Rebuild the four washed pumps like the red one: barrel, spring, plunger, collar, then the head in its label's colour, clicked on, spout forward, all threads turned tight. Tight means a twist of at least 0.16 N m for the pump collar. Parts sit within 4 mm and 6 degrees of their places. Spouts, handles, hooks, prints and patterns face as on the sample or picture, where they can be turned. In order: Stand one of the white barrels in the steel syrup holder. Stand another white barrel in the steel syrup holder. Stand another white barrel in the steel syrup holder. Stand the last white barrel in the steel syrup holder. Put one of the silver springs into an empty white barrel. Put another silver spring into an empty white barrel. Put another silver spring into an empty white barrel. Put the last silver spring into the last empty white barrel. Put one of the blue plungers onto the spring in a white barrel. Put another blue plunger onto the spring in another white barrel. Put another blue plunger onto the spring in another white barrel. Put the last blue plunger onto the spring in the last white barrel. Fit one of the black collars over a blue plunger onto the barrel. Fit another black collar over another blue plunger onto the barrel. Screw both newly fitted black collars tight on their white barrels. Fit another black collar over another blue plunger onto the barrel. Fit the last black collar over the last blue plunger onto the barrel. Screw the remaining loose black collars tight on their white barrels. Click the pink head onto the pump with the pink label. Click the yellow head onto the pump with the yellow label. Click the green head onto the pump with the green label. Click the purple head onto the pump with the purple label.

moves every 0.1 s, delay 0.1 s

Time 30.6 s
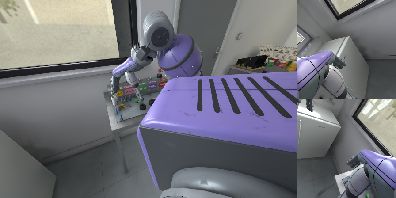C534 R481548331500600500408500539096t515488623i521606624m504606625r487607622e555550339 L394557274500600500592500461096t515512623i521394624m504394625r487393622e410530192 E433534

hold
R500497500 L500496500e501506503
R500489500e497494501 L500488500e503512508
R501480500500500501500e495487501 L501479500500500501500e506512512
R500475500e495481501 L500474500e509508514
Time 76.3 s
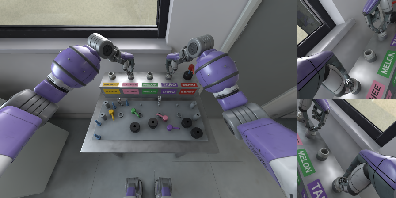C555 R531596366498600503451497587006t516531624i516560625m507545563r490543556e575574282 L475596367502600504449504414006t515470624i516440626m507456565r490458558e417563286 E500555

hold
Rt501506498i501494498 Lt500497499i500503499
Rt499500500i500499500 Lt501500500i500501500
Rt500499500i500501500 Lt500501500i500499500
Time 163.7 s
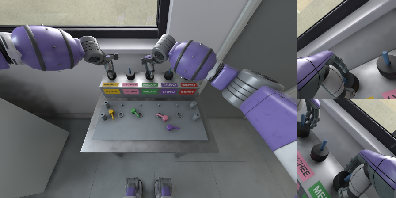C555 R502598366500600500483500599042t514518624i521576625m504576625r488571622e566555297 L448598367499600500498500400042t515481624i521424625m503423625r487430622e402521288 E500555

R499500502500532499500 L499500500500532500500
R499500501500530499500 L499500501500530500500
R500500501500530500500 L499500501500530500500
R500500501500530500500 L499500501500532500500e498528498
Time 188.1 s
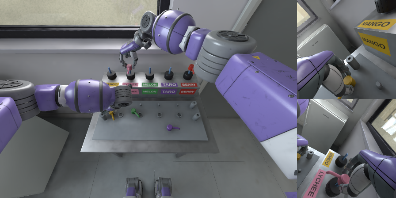C555 R475586367495600501401495516027t516526624i524569626m505567625r490543556e542533305 L449627320495600501598505482023t515473625i523435626m506435626r490460566e412554288 E500555

Rm501504500r500499505 Lt502475491i499511496m499510495r500500497
Rt499499500m501502500r500499505 Lt503469488i498515495m499514494
R500498500r500499505 L500499500m499515494r500500497
R500494500 L500496500i497516495r500500497
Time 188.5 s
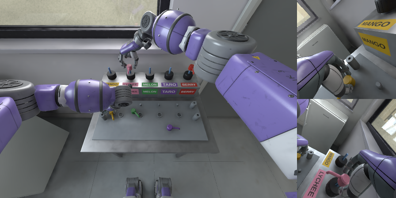C555 R475586367495600501401495516038t515520624i524573626m506573625r490541563e542533305 L448627320495600501598505482019t515470624i524435625m506435625r490460563e412554288 E500555

R501487500 L500492501
R503481499500501500500e509486502 L500489501500501500500r500500497
R513479495500503500500 L500486502e497490503
R529483489500505500500 L500482503500502500500r500499497
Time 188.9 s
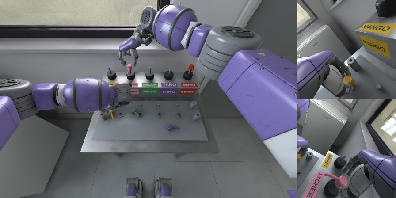C555 R476580367495600502402495517038t515520624i524573626m506573625r490541566e547528305 L449623320495600501598505481019t515470624i523436625m506436625r490460560e411551289 E500555

R542489484499508500500 L500478506500503500500
R549491481499510500500 L500474509500504500500
R552493479499511499500e564484483 L499471513500505500500r500499498
R551495478499511499500e557484479 L500471516500506500500e498479505
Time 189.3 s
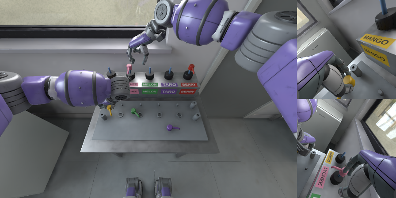C555 R493575360496600502404495529038t515520624i524573626m506573625r490541566e573523301 L448613323495600501597505477019t515470624i523436625m506436625r490459557e409545290 E500555

R552495479499512500500e555485475 L499470520500507500500e500471507
R551497479499512500500 L499472522500507500500e501472507
R552496479499514499500 L499470525500507500500e501472506
R550498479499514499500 L499473524500507500500e502473505
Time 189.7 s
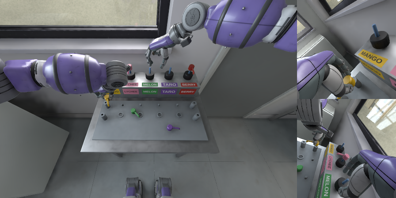C555 R515574352497600502411496545038t515520624i524573626m506573625r490541566e595518290 L448601331495600502594505467019t515470624i523436625m506436625r490458556e409534292 E500555

R552497479499514499500 L499473527500507500500e503474504
R552498479499514499500 L499475528500507500500
R552498480499514499500 L499476529500508500500
R553499479499514499500 L499477529500508500500
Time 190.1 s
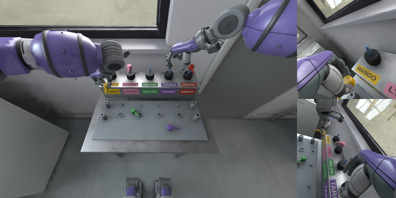C555 R536573343498600502422497563038t515520624i524573626m506573625r490541566e611517274 L448591343495600502590505458019t515470624i523436625m506436625r490458556e410526294 E500555

R552498479499514499500 L499478529501507500500
R552499479499514499500 L499478530501506500500
R552499480499512499500 L498481528500506500500
R552499480499511499500 L499483526500505500500e508489504
